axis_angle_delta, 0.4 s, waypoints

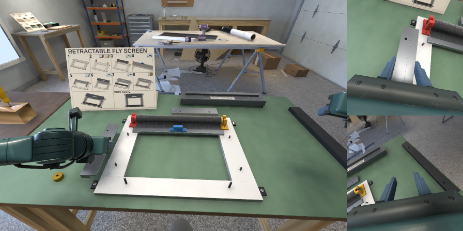R 455 -420 201, 69 -32 -65, -42 -91 1, 44. L 444 253 61, 67 3 -74, 3 -100 -1, 45. Base. Head 2 38. Camera 116 3 446, 79 3 -61, 4 -100 0

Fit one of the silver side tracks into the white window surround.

right position: 0.0 0.0 0.0
left position: 0.0 -0.9 -0.2; rotation: -0.33 -0.04 -0.94 1.2; gripper: 3.5
base: 0.0 0.0 0.0
